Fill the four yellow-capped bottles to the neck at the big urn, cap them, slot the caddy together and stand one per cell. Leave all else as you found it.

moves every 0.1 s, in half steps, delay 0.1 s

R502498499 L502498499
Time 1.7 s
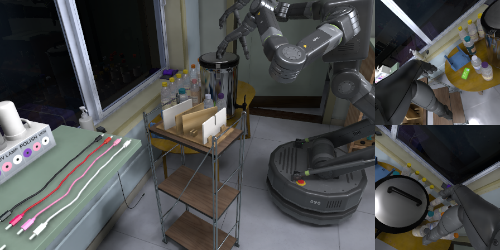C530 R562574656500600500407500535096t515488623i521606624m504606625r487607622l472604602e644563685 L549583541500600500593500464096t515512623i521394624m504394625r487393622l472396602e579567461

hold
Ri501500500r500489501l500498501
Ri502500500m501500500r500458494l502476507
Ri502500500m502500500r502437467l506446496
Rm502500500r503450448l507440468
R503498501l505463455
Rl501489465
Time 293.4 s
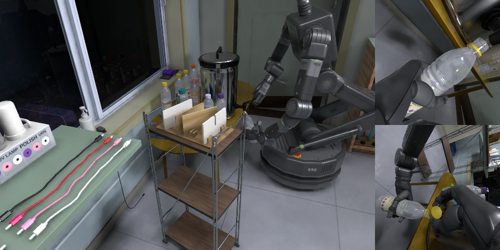C530 R598681623455587521458500409024t514527624i523565625m506566625r490543556l478542550e645653710 L594728629528507596591467476033t518480625i524422628m503443620r486439620l472408608e632654546

hold
hold
hold
hold
hold
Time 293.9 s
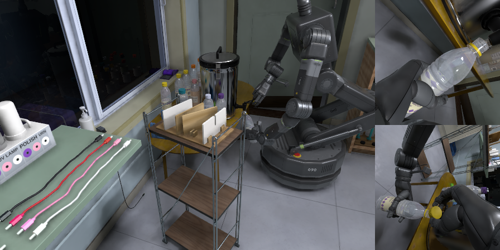C530 R598681623455587521458500409024t514527625i524565625m506566625r490543556l478542550e645653710 L594728629528507596591467476033t518480625i524422628m503443620r486439620l472408608e632654546

hold
hold
hold
hold
hold
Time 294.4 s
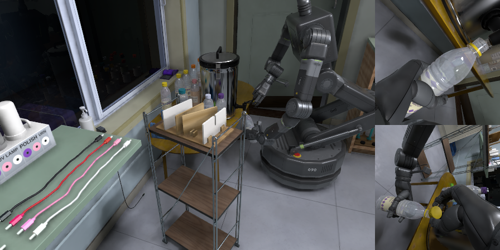C530 R598681623455587521458500409024t514527625i524565625m506566625r490543556l478542550e645653710 L594728629528507596591467476033t518480625i524422628m503443620r486439620l472408608e632654546

hold
Rt502514496
hold
hold
hold
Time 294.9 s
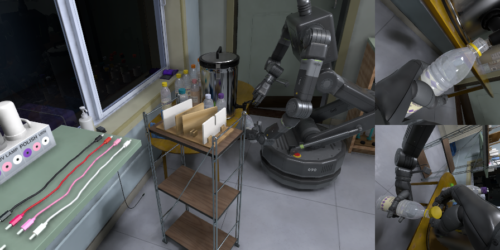C530 R598681623455587521458500409024t514527625i524565625m506566625r490543556l478542550e645653710 L594728629528507596591467476033t518480625i524422628m503443620r486439620l472408608e632654546

hold
hold
hold
hold
hold
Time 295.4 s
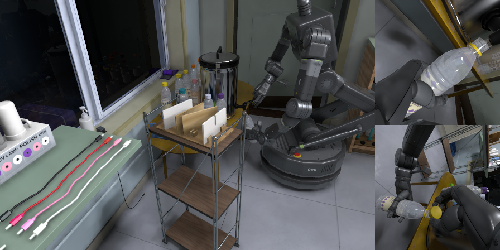C530 R598681623455587521458500409024t515527624i524565625m506566625r490543556l478542550e645653710 L594728629528507596591467476033t518480625i524422628m503443620r486439620l472408608e632654546

hold
hold
hold
hold
hold
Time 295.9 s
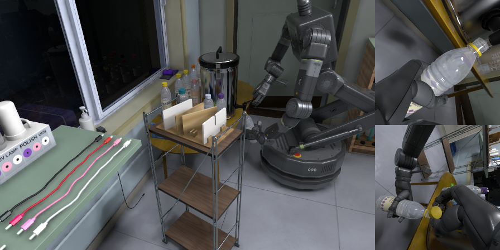C530 R598681623455587521458500409024t515527624i524565625m506566625r490543556l478542550e645653710 L594728629528507596591467476033t518480625i524422628m503443620r486439620l472408608e632654546

hold
hold
hold
hold
hold
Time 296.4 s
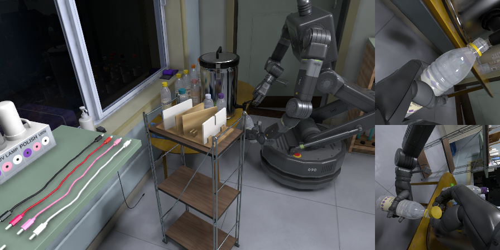C530 R598681623455587521458500409024t515527624i524565625m506566625r490543556l478542550e645653710 L594728629528507596591467476033t518480625i524422628m503443620r486439620l472408608e632654546

R497490504498502501500
R492482506e487492505
R486474507
R484470508
R481470510t503516496i499491498
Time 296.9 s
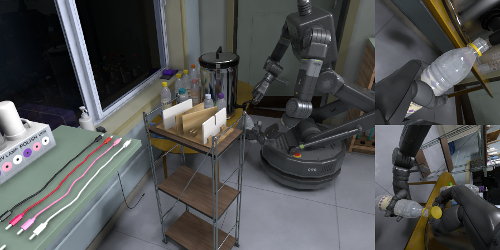C530 R597679624455587521458499409024t515527624i524565625m506566625r490543556l478542550e643652711 L594728629528507596591467476033t518480625i524422628m503443620r486439620l472408608e632654547

R477472512t503518495i499490497m500493498
R477476512t503520494i498489497m500492497
R481480510
Rm499491497
Rt502513496i499492497m499494498
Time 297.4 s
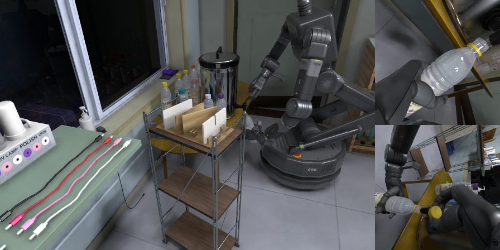C530 R592673626455587521458499409023t516527624i524565625m507566625r490543556l478542550e638650712 L594728629528507596591467476033t518480625i524422628m503443620r486439620l472408608e632654547

hold
Rt501514497
Ri499492498
hold
hold
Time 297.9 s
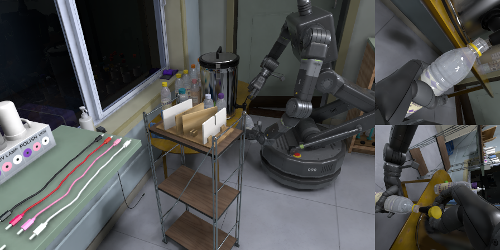C530 R591673626455587521457499410024t516527624i524565625m506566625r490543556l478542550e638650712 L594728629528507596591467476033t518480625i524422628m503443620r486439620l472408608e632654547

hold
hold
hold
hold
hold
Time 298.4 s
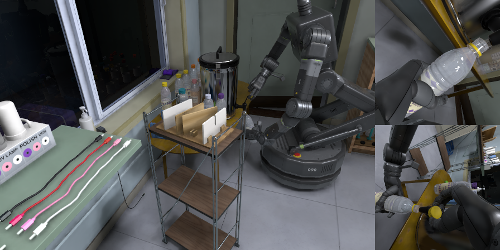C530 R591673626455587521457499410024t516527625i524565625m506566625r490543556l478542550e638650712 L594728629528507596591467476033t518480625i524422628m503443620r486439620l472408608e632654547

hold
hold
hold
hold
hold
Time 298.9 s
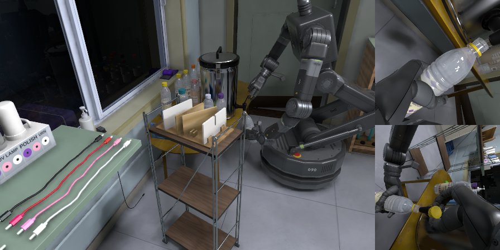C530 R591673626455587521457499410024t516527625i524565625m506566625r490543556l478542550e638650712 L594728629528507596591467476033t518480625i524422628m503443620r486439620l472408608e632654547

Rt500514496
hold
hold
hold
hold
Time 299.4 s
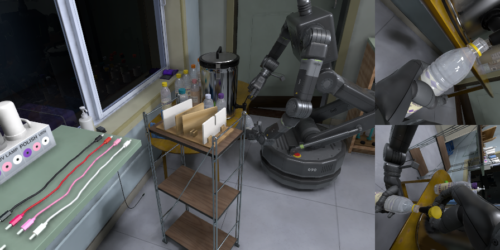C530 R591673626455587521457499410024t515527625i524565625m506566625r490543556l478542550e638650712 L594728629528507596591467476033t518480625i524422628m503443620r486439620l472408608e632654547

hold
R498496501
R493494504
R488492507502498499500
R484492508
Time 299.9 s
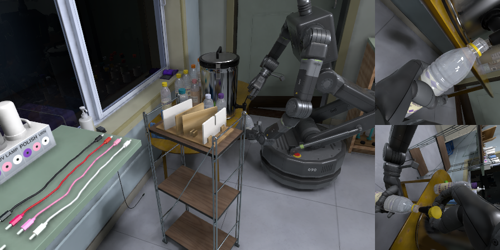C530 R591672627455587521457499410024t515527624i524565625m506566625r490543556l478542550e638650712 L594728629528507596591467476033t518480625i524422628m503443620r486439620l472408608e632654547

R484492508
R491494505
hold
Rt501516496i498491498
Rt501518495m500493498
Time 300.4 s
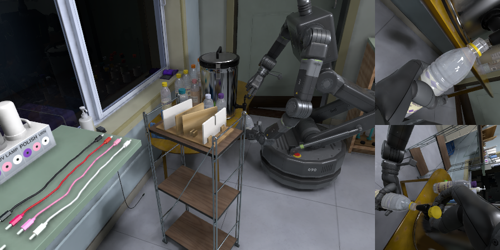C530 R588671628455587521458500409024t515527624i524565625m506566625r490543556l478542550e636649713 L594728629528507596591467476033t518480625i524422628m503443620r486439620l472408608e632654547

Rt501520494i498489497m500492497 L500496500
hold
hold
hold
R506488499 L510498497
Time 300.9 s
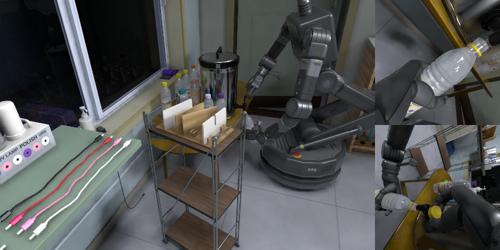C530 R588671628455587521458500409023t516527624i524566625m506566625r490543556l478542550e636649713 L594728629528507596591467476033t518480625i524422628m503443620r486439620l472408608e632654547

R515478494 L517498493
R524470490500496500500 L526498489
R527470488502490499500t501513496i499492497m500495498 L529496487
R526476489504482495500 L533494485
R524486490505474493500i499492498 L535494486499502503500
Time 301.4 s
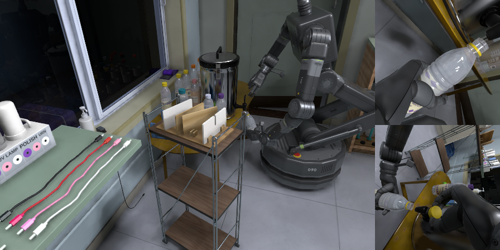C530 R591668626455587520460501408023t515527624i524565625m506566625r490543556l478542550e635649711 L597728628528507596591467476033t518480625i524422628m503443620r486439620l472408608e635654544

R520494491506466490500 L534490487500504504500
R517500493505462488500 L533484489502506508500
R515502494505460488500t501515497m500494498 L529474491507508512500
R515504494507460487500t501514497 L528470492508510516500
R514504493507460487500t501515496 L526466493508512519500
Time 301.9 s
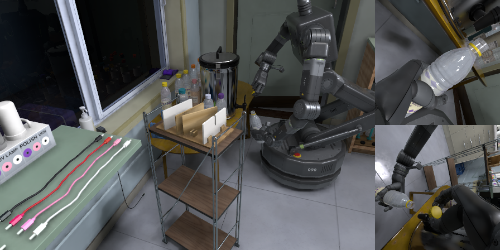C530 R596666624457590512487507401024t515527624i524565625m506566625r490543556l478542550e628645714 L606725624531506595592472472033t518480625i524422628m503443620r486439620l472408608e639653539

R514504493507460487500t502514496 L528466497508514519500
R514502493505460488500 L525464496508514519500
R514502493506460490500 L527464495509514518500
R514502493506460490500 L525464496509512518500
R516504492507460487500 L525468496507512517500
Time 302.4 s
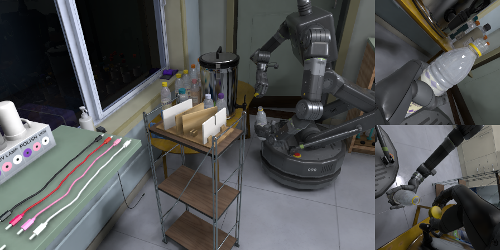C530 R600667621463593504522513403024t515527624i524565625m506566625r490543556l478542550e620639716 L613717622540504592591488461033t518480625i524422628m503443620r486439620l472408608e640651535

R516502492507460487500 L520470496506510515500
R514502493507460487500 L516476496505508513500
R512504493507460487500 L508484498
R514504493507460487500
R514504493508460489500 L501496502500502500500
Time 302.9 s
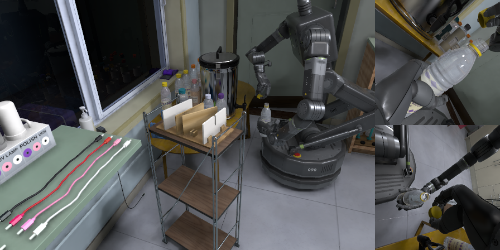C530 R603668619471596499551514415024t515527624i524565625m506566625r490543556l478542550e611633712 L617712621546504589589500454033t518480625i524422628m503443620r486439620l472408608e641650532

R514502493506462490500
R514502493505460488500
R516504492507460487500
R514504493507460487500
R513504491508460489500
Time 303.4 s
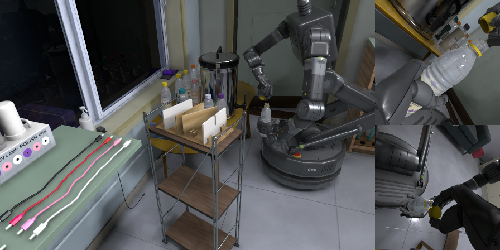C530 R607670617483598496580511441024t515527624i524565625m506566625r490543556l478542550e605630705 L617712621547503588588501453033t518480625i524422628m503443620r486439620l472408608e640650533

R513502491508460489500
R513502491508460489500
R514502493505462488500
R514504493505464488500
R512502493504468491500
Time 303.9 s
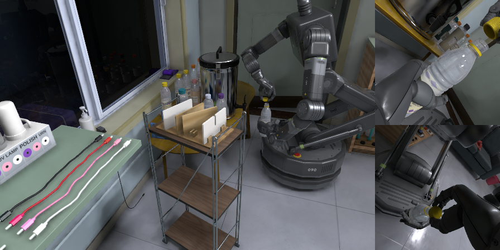C530 R610671614494600498596505471024t515527624i524565625m506566625r490543556l478542550e600628694 L617712621547503588588501453033t518480625i524422628m503443620r486439620l472408608e640650533

R510502493503474494500
R505500497503486496500
R504500500502494499500
R501498502
hold
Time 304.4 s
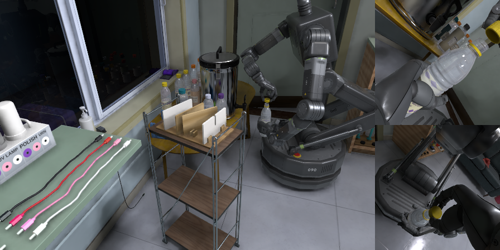C530 R612672613500600500599500489024t515527624i524565625m506566625r490543556l478542550e598628687 L617712621547503588588501453033t518480625i524422628m503443620r486439620l472408608e640650533

hold
R503502501 L501496497499500503500
R503506501
R504512500 L501496497
R504512500
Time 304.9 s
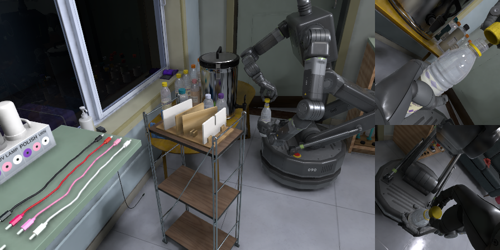C530 R612672613499600500599501489024t515527624i524565625m506566625r490543556l478542550e598628687 L617712621547503588588501453033t518480625i524422628m503443620r486439620l472408608e640650532

R504512500
R503512501
R501510502
R501508502
R501504502
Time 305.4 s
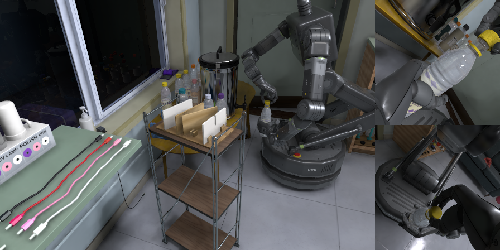C530 R613676613499600500599501489024t515527624i524565625m506566625r490543556l478542550e599629687 L617712621547503588588501453033t518480625i524422628m503443620r486439620l472408608e640650532

hold
hold
R501500502
R501504502
R501506502
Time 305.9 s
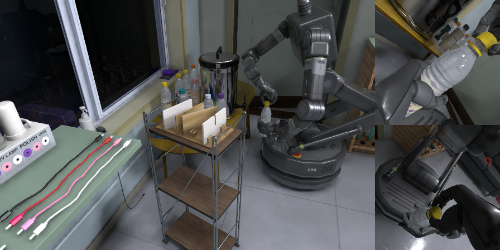C530 R613677613499600500599501489024t515527624i524565625m506566625r490543556l478542550e600629687 L617712621547503588588501453033t518480625i524422628m503443620r486439620l472408608e640650532

R503504501499506498500 L501496502499496503500
R503502501500532500500 L497496504499484503500
R501500502500564500500e520516555 L496496505500470500500
R501500502498594501500 L496496505500462500500
R501500502498612501500t503516496i498491497m500493498 L495496503498460501500
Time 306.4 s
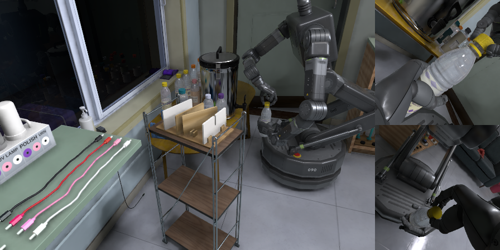C530 R613678613500600500595500470024t515527624i524565625m506566625r490543556l478542550e602632692 L616712621538503592592502462033t517480625i524422628m503443620r486439620l472408608e645650533

R503500501500620500500t503518495i498490497m500492497 L495496503498460501500
R501500502500622500500t503520495i498489497m500491497 L495496503498460501500
R500500500498622501500t503520494 L494496501498460501500
R503500501499624503500e606558534 L494496501498460501500
R502500499499622503500 L494496501500460500500
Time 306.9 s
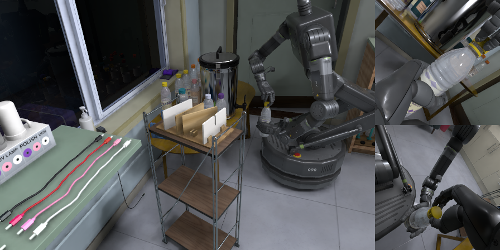C530 R613678613500600500528500404023t515527624i524565625m506566625r490543556l478542550e618640710 L613712622506503600600502494033t517480625i524422628m503443620r486439620l472408608e660652536

R501500502500624500500 L496496500500458500500
R500500500500624500500 L495496498498458501500
R500500500501622502500 L495496498498460501500
R500500500501610502500 L493496499500460500500
R501500502501592502500 L493498499499460498500
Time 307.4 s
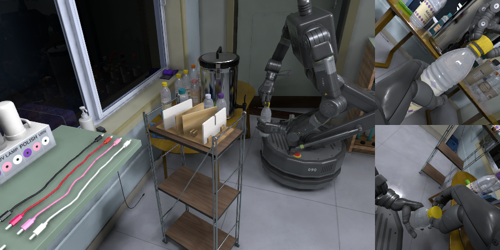C530 R613678613501600499433500426023t515527624i524565625m506566625r490543556l478542550e648656704 L610711622472503596596503528033t517480625i524422628m503443620r486439620l472408608e674653546

R501500502503558501500 L495498498499460498500
L495498498497460499500
Rt504516496i498490497m500492498 L495498498500460500500
Rt503513497i498492498m500494498 L495498498500462500500
L496498497500474500500
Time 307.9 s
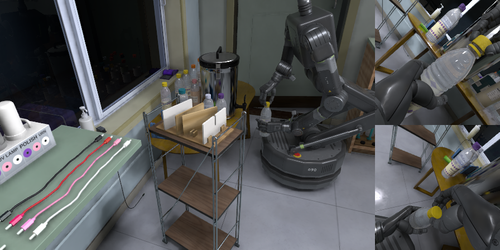C530 R613679613500600500408500461023t515527624i524565625m506566625r490543556l478542550e660659692 L608711621442502582582502558033t517480625i524422628m503443620r486439620l472408608e684652561

hold
Ri498492497 L499496498499498498500
L500496500
hold
hold
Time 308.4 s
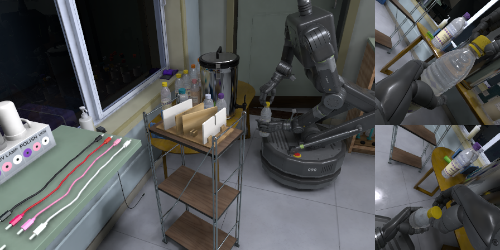C530 R613679613500600500408500461024t516527625i523565625m506566625r490543556l478542550e660659692 L607711620433502574574503567033t516480625i524422628m503443620r486439620l472408608e685652567

hold
hold
R498502501
hold
hold
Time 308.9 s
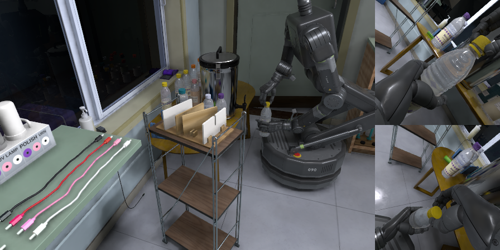C530 R613679613500600500408500461024t516527625i523565625m506566625r490543556l478542550e660659692 L607711620433502575575503567033t516480625i524422628m503443620r486439620l472408608e685652567

Rt501516496m500494498
Rt501518495i499491497m500493497
Rt501520494i499490497m500492497
Rt501510498i499495499m500496499
R501500502500498500500t501500500i499500500m500500501
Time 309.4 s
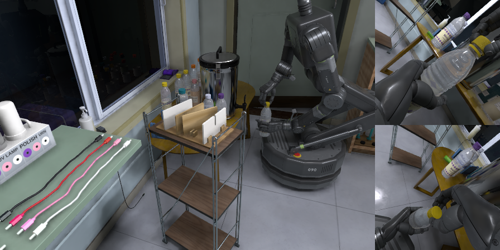C530 R613679613500600500408500461023t516527624i524565625m506565625r490543556l478542550e660659692 L607711620433502575575502567033t516480625i524422628m503443620r486439620l472408608e685652567

R501500502500482500500t500499500i499501500m500501500 L501498502499508498500
R500500500500452500500t500498500i500502500m500502500e454488549 L502496504499522498500
R500500500500418500500t500498500i500502500m500502500 L504496503499534498500
R500500500500394500500t500497500i500502500m500503500 L505498502499540498500
R500500500499382498500t499496500i500504500m500504500r500498504l501498502 L506500503499540498500
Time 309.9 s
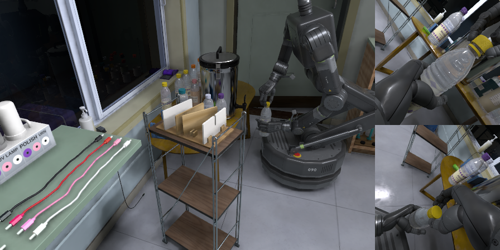C530 R613679613500600501423500436029t516524625i523568625m506568625r490543556l478542550e652657700 L608711621443502582582502557033t516480625i524422628m503443620r486439620l472408608e683652561

R500498500499378498500t499497500l501498505 L506498503497540499500
R498496501499378498500t499499500r500498507l500499504 L508496502497540499500
R498496501499376498500r500500504l500499506 L507498501497542499500
R500496500499376498500r500500504 L506498499499542498500
R500496500498376496500l501500504 L506496499500540500500
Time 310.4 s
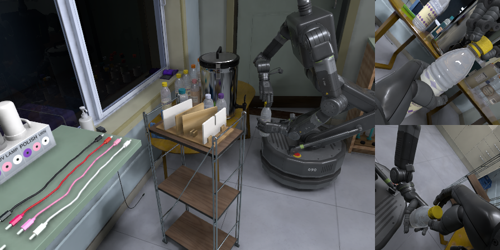C530 R613679613499600501512502401036t515521625i523572625m506572625r490541562l478539556e622642711 L611711622474503596596502526033t517480625i524422628m503443620r486439620l472408608e674652546

R502496499498376496500r500500502 L509496500500540500500
R502496499499376498500 L509498500498540501500
R502496499499384498500r500499501 L508498498497540499500
R502496499499396498500r500499501 L506496499497540499500
R502496499499424498500 L508496498498540501500
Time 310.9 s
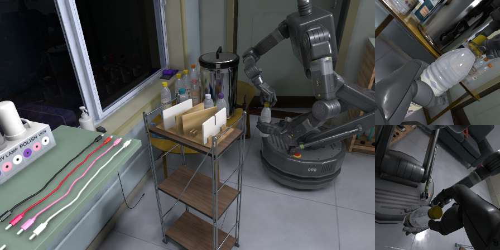C530 R613679613499600500586501449036t515521625i523572625m506572625r490541565l479539560e602630696 L613711622503502600600502497033t517480625i524422628m503443620r486439620l472408608e660652536

R502496499500460500500 L506496499498540501500
L507496496498540501500
R501498502 L505496497498540501500
L505498497498532501500
L504498498498518501500
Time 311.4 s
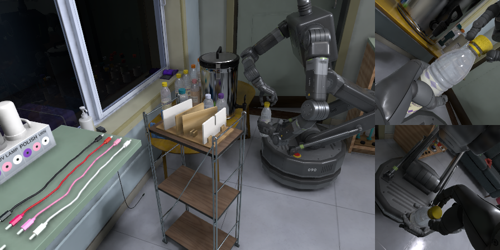C530 R613679613500600500600500490036t515521625i523572625m506572625r490540566l479539560e598628687 L616711621536503593593502464033t517480625i524422628m503443620r486439620l472408608e644650532

hold
hold
hold
hold
hold
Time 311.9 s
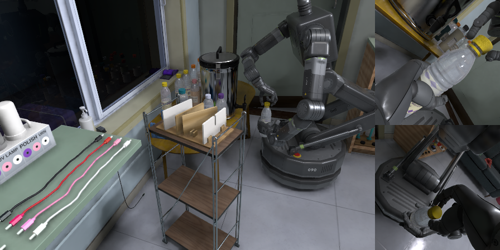C530 R612679613500600500599500490036t515521625i523572625m506572625r490540566l479539560e598628687 L617711621546503589589502454033t517480625i524422628m503443620r486439620l472408608e640650533

hold
R504498503
hold
hold
hold
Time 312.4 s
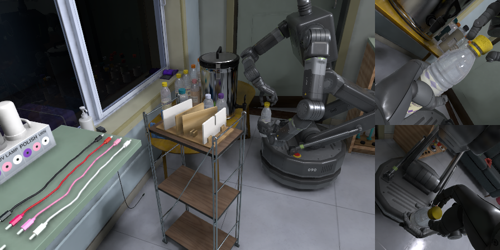C530 R613679613500600500599500490036t515521625i523572625m506572625r490540566l479539560e598628687 L617711621546503589589502454033t517480625i524422628m503443620r486439620l472408608e640650533

Rt500504500i501498500m500497500
Rt500510500i501492500m500491500
Rt500502499i500497500m500498499
Rt500506499i499498500m500498499r500500499l500500499
Rt501512497i499497499m500496498r500500497l500500497
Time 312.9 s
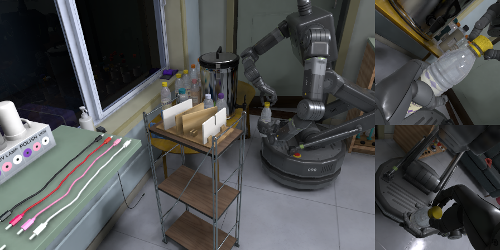C530 R613679613500600500599500490027t515525625i524567625m506567626r490540566l479539560e598628687 L617711621546503589589502454033t517480625i524422628m503443620r486439620l472408608e640650533

Rt501519495i499493498m500492497
R500496500500504500500t501517495r500500497l501500497 L498496501498498501500
R502498499500532500500t501518495i499492498m499490497r500500497l501501498 L496496502498486501500
R503498501500564500500t501511497i500495499m500493498l501501498 L495496503497472499500
R504498503500596500500r500500497l500500498 L497498504497462499500
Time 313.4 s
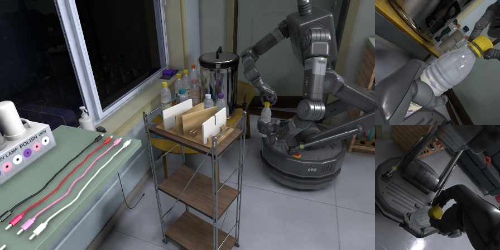C530 R612679613500600500599500483024t515528624i523567625m506568625r490540562l479540556e599628689 L617711621544503590590503456033t516480625i524422628m503443620r486439620l472408608e642650532

R501498502498612501500t501512497m500493498l500500498 L496496505498460501500
R501500502498620501500t501514496i499495499m499492498r500501497l500500498 L495498503500460500500
R501498502498622501500t502516495i499494498m499491497l500501498 L495496503500460500500
R503498501500622500500t502518495i499493498m500490497 L495496503498460501500
R503498501500624500500r499501499l500501499 L495496503497458499500
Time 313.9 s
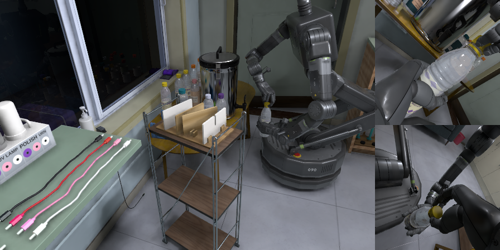C530 R613679613500600500556500417024t515528624i524566625m506568625r491541558l479540553e612636708 L614711622516502599599502484033t516480625i524422628m503443620r486439620l472408608e657651535

R502500499500624500500r499501499l500501499e616570506 L494498501500458500500
R502500499499624503500m499490496 L496498500500460500500
R500500500501624502500 L496498500498460501500
R500498500501622502500t503517495i498493498r500501499 L496496500498460501500
R500498500501612502500 L495496498500460500500
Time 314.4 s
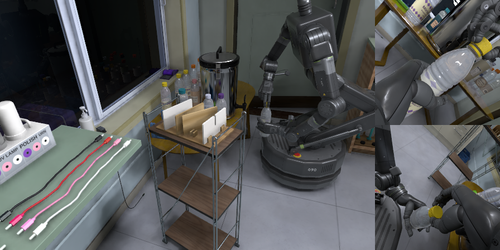C530 R613679613500600500450500413024t515528624i524566625m506568625r490542556l478542551e640652709 L611711622479503598598502521033t517480625i524422628m503443620r486439620l472408608e672652543

R501498502501592502500 L495498498500460500500
R501498502501558502500 L495498498499460498500
R501498502503526501500 L495498498499460498500
Rt501512497i499496499m500493497e496502493 L494498497500458500500
L495498496500460500500
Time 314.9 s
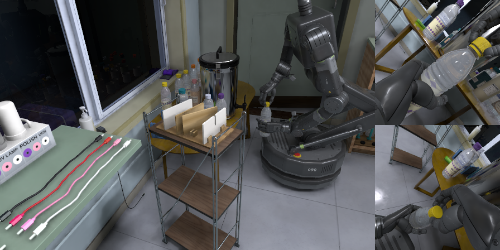C530 R613679613500600499408499460024t515528624i523566625m506567625r490543556l478542551e659659694 L609711621451503587587502549033t517480625i524422628m503443620r486439620l472408608e682652557

L496498497500474500500
R500498500
hold
hold
hold
